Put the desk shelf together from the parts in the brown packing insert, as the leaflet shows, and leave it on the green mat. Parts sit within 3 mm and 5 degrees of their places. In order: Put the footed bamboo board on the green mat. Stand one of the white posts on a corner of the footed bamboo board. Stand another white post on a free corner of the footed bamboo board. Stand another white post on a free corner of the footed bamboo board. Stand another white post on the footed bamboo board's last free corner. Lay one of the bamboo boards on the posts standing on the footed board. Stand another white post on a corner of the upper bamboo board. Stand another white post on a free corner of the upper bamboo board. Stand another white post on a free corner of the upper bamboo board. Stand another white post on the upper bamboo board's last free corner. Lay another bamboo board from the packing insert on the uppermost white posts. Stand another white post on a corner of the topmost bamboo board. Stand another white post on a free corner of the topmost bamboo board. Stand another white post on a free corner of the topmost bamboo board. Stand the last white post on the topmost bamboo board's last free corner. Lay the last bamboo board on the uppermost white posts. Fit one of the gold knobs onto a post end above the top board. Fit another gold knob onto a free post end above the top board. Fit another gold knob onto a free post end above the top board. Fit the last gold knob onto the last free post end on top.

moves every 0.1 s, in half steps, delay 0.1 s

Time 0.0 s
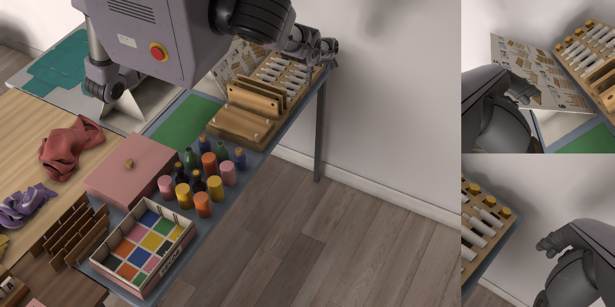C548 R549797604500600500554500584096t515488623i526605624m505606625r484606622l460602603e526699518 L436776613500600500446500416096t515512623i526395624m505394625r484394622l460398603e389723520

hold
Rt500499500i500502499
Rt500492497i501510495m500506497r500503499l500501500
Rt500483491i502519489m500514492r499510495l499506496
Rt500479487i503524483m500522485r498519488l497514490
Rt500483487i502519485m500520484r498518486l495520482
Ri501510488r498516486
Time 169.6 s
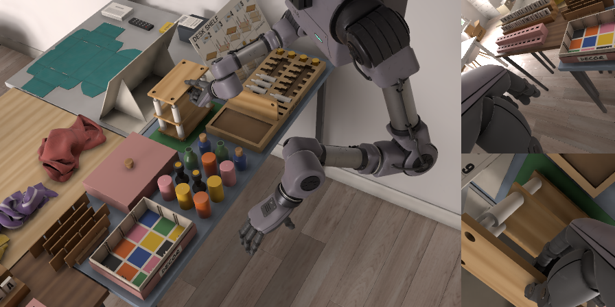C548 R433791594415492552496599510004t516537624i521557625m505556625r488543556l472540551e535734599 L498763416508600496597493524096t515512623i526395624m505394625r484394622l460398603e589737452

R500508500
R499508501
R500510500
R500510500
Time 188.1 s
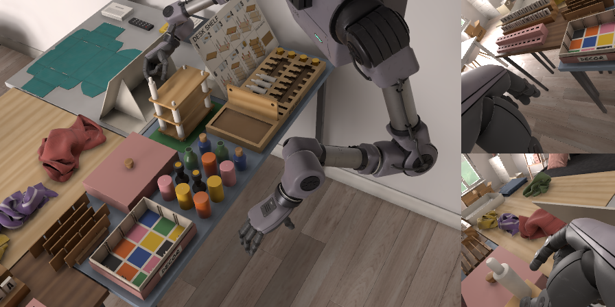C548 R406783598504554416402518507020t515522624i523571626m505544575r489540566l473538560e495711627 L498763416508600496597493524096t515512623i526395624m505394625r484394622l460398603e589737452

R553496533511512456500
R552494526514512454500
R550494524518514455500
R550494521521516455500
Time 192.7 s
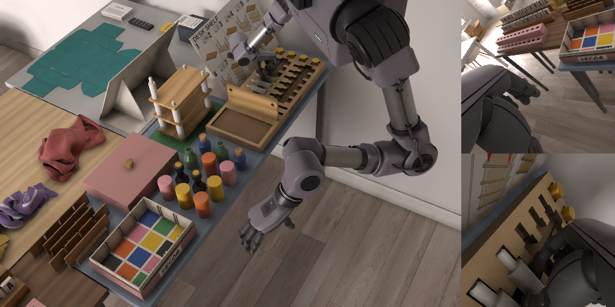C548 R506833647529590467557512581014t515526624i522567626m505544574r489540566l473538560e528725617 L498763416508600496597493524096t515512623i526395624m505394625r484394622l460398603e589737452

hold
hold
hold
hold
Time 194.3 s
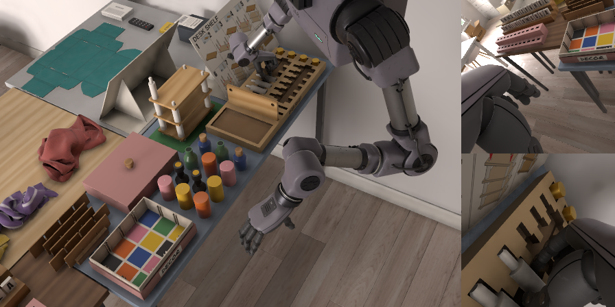C548 R506833647529590467557511581009t514530624i522563626m505544573r489540565l473538559e528725616 L498763416508600496597493524096t515512623i526395624m505394625r484394622l460398603e589737452

R499500499t503521493i498478491m500500497r500500497
R499490499m500500497r500500497l500500498
R499474499m500500497r500500497l500500498
R497460503499500501500m500500497r500500497l500500498
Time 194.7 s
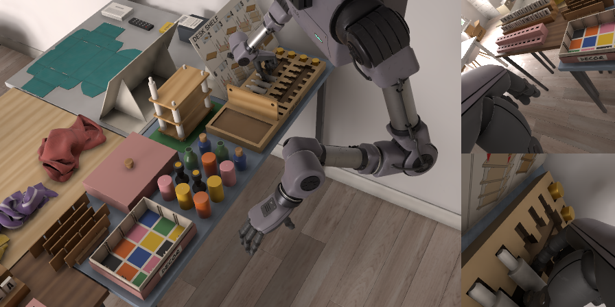C548 R506832647529590467558511581008t514531624i522562626m505544569r489540561l473538556e528724617 L498763416508600496597493524096t515512623i526395624m505394625r484394622l460398603e589737452

R493452504498500504500
R480452502490498515500t506521493m500500497r500501497l500501498
R463456499478496529500
R451466494470496542500m500500497l500501498
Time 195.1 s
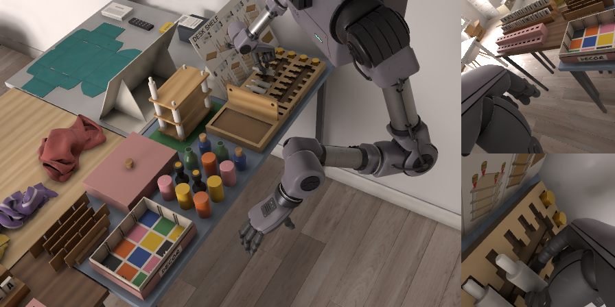C548 R503822647521590463555520581007t512531624i522562626m505544565r488541558l473538553e533714627 L498763416508600496597493524096t515512623i526395624m505394625r484394622l460398603e589737452

R444478490465496550500m500501498r500501499l500501498
R442486485464494553500
R442486485467496556500
R445484483471498557500
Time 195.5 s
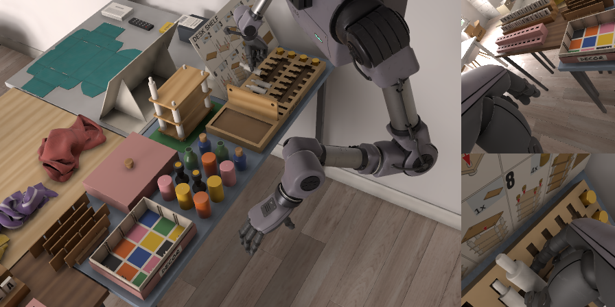C548 R491818644495583444541552575008t513531624i522562626m505545563r488542556l472539551e532697639 L498763416508600496597493524096t515512623i526395624m505394625r484394622l460398603e589737452

R445480480475498561500
R457480483484498553500t507521493r500501499l500501500
R472484488493500537500
R479488489496502525500
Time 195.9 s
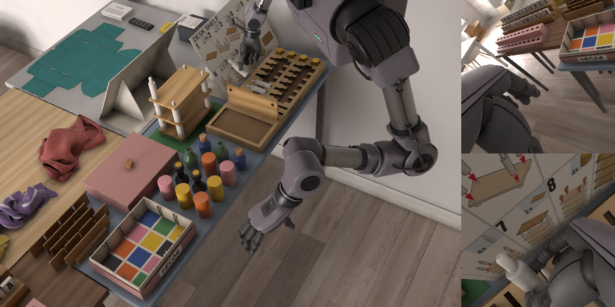C548 R479813639464563431510576564008t513530624i522562626m505545563r488543556l472540551e532692642 L498763416508600496597493524096t515512623i526395624m505394625r484394622l460398603e589737452

R482490490496502523500
R483490488496502523500
R482490487499502525500e494498500
R478486482502504528500e513504496
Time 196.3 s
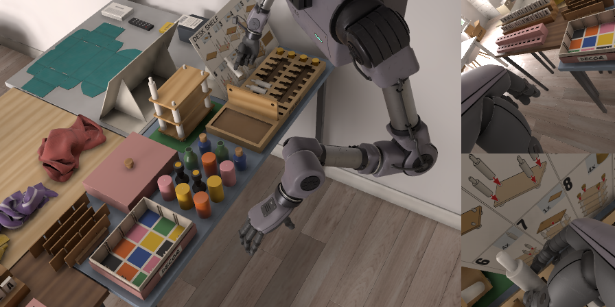C548 R474810636452554430497578562008t514530624i522562626m505545563r488543555l472540551e533691642 L498763416508600496597493524096t515512623i526395624m505394625r484394622l460398603e589737452

R474478475502506531500
R477478472503508533500
R473470462506510538500
R472460447511512541500
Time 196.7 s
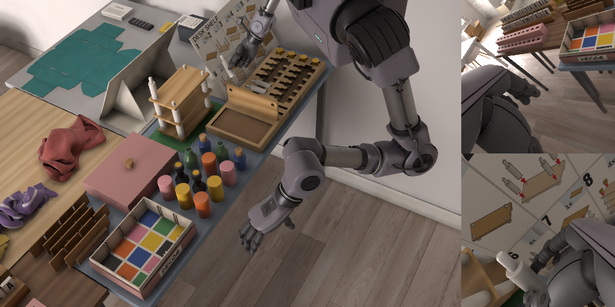C548 R468805632437542435482573565008t514530624i522562626m505545563r488543555l472540551e537693641 L498763416508600496597493524096t515512623i526395624m505394625r484394622l460398603e589738452

R474452437516516540500
R471438426520520539500
R468426423526522533500
R452416446530520524500
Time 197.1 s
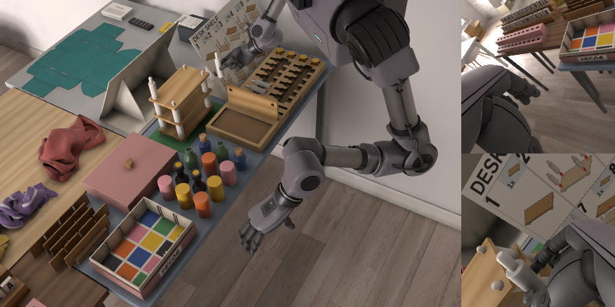C548 R461792618419530449472556578008t514530624i522562626m505545563r488543555l472540551e542695639 L498763416508600496597493524096t515512623i526395624m505394625r484394622l460398603e589738452

R434416480531518515500
R413428510535516508500
R406450531535516503500
R403468539534516498500
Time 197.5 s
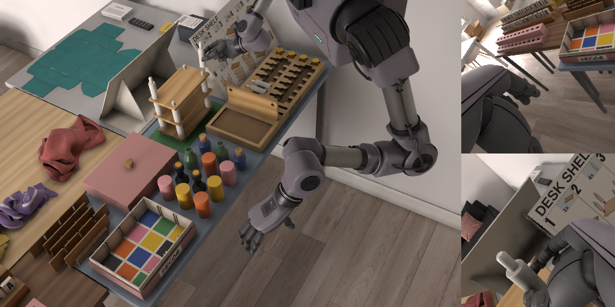C548 R446777616411533469480532592008t514530624i522562626m505545563r488543555l472540551e533693642 L498763416508600496597493524096t515512623i526395624m505394625r484394622l460398603e589738452

R411486540531516495500
R435512528523514495500
R467536515513508496500
R489544505506504497500
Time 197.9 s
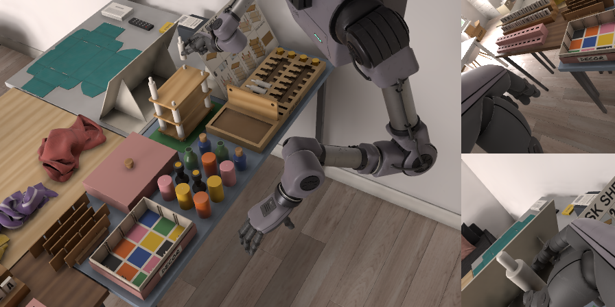C548 R429776624410541486491514599008t514530624i522562626m505545563r488543555l472540551e522698640 L498763416508600496597493524096t515512623i526395624m505394625r484394622l460398603e589738452

R497536500
R500518500
R503506500
R500500500
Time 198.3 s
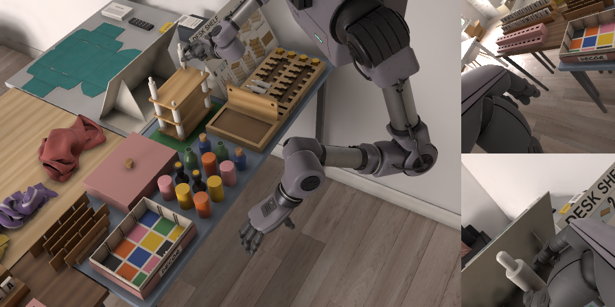C548 R428782624410542487492512599008t514530624i522562626m505545563r488543555l472540551e525707634 L498763416508600496597493524096t515512623i526395624m505394625r484394622l460398603e589738452

hold
Rt507521493
R500502503501500501500
R501504504500500503500
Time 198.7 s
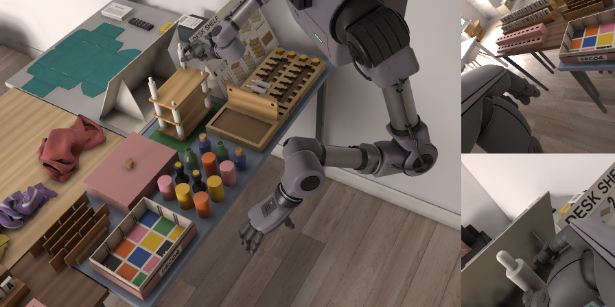C548 R428783624410542487492512599009t515530624i522562626m505545563r488543555l472540551e526707634 L498763416508600496597493524096t515512623i526395624m505394625r484394622l460398603e589738452

R503508503
R501512501
R500512500
R500510500
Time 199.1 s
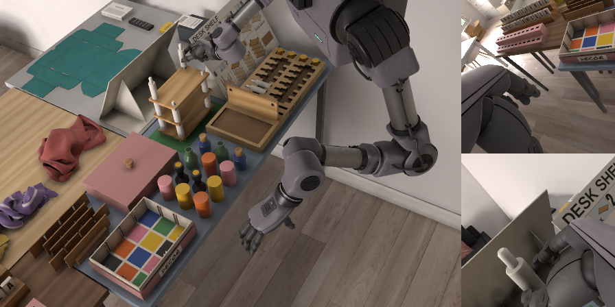C548 R429784625410541487492512599009t517530624i522562626m505545563r488543555l472540551e527709633 L498763416508600496597493524096t515512623i526395624m505394625r484394622l460398603e589738452

R500500500t503522493
R501498499
R500496500
hold
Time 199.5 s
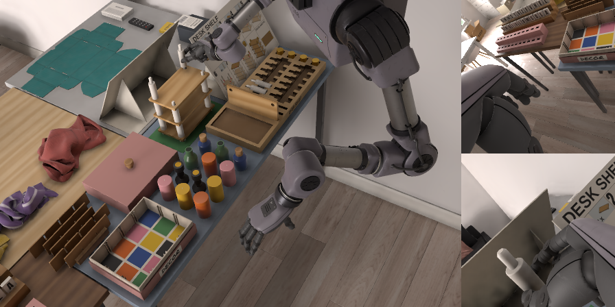C548 R428784625410541487492512599009t516530624i522562626m505545563r488543555l472540551e527709633 L498763416508600496597493524096t515512623i526395624m505394625r484394622l460398603e589738452

hold
hold
R500492500
R500488500
R500490500
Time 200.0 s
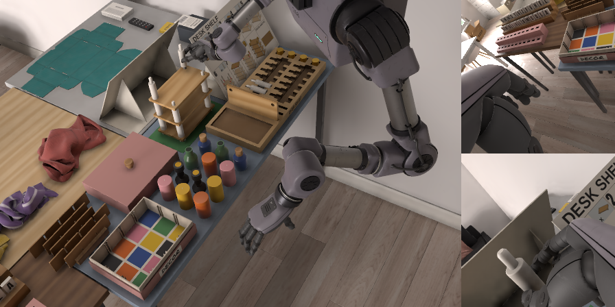C548 R429784625410541487492512599009t516530624i522562626m505545563r488543555l472540551e526708633 L498763416508600496597493524096t515512623i526395624m505394625r484394622l460398603e589738452

hold
hold
hold
R500500500503500500500
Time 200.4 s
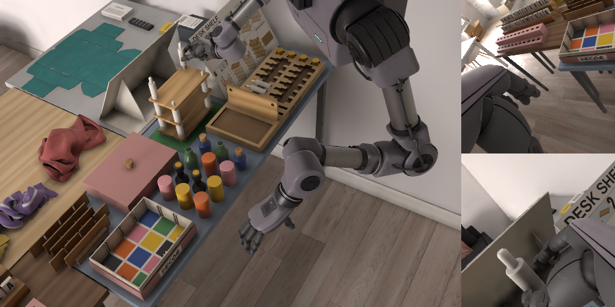C548 R429783625410541487492512599009t516530624i522562626m505545563r488543555l472540551e526707634 L498763416508600496597493524096t515512623i526395624m505394625r484394622l460398603e589738452

R500502500506500500500
R500504500507500502500
R500504500508500500500
R501504499t503522492
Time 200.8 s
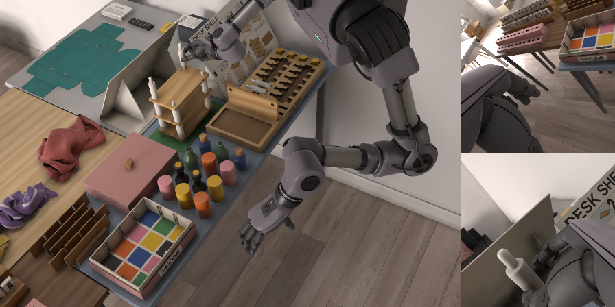C548 R429783625409541489492508599009t516530624i522562626m505545563r488543555l472540551e527709633 L498763416508600496597493524096t515512623i526395624m505394625r484394622l460398603e589738452

R500508500503500500500
R500510500
R500512500
R501512501
